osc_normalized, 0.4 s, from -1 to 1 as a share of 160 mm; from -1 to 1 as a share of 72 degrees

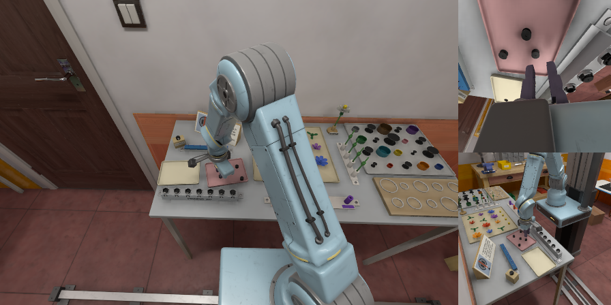R 455 235 55, 0 0 -100, -84 -55 0, 18. Base. Camera 16 187 698, 63 1 -77, 2 -100 0

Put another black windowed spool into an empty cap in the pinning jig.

[0.036, 0.003, -0.107, -0.001, 0.000, -0.057, 0.49, 0.000, 0.000, 0.000]
